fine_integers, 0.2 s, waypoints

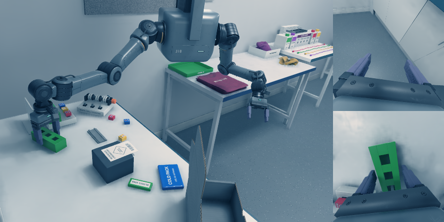R 495 -730 961, 0 0 -100, 70 -71 0, 71. L 347 367 880, 73 -28 -63, -28 -95 10, 94. Base. Camera 1454 -532 1613, -83 26 -49, 25 96 8
49497,-73049,96134,29051,11942,36,7118,34669,36737,88035,26378,-3173,12342,9400,0,0,0

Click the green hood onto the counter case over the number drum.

49510,-73049,96151,29058,11946,-70,3118,34673,36734,88019,26378,-3172,12342,9400,-2,1,2
